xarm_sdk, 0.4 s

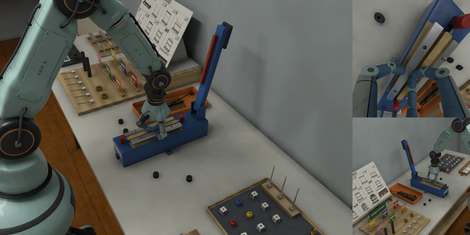R 392 45 90, 0 12 -99, 0 99 12, 10, tips 0 -22 133, 6 6 133, -6 6 132. Base. Camera 13 -769 863, 39 68 -62, 87 -49 0
arm.set_servo_cartesian([391.7, 45.0, 89.6, 173.2, 0.1, 179.8])
arm.set_gripper_position(57)
arm.move_thumb(0.0, -21.9, 133.0)
arm.move_index(6.0, 5.6, 132.7)
arm.move_middle(-6.1, 5.7, 132.0)
base.move(0.0, 0.0, 0.0)

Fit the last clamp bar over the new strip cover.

arm.set_servo_cartesian([391.6, 45.1, 86.4, 173.2, 0.1, 179.8])
arm.set_gripper_position(0)
arm.move_thumb(0.0, -14.0, 129.2)
arm.move_index(-1.2, -1.0, 126.3)
arm.move_middle(0.8, 0.1, 126.0)
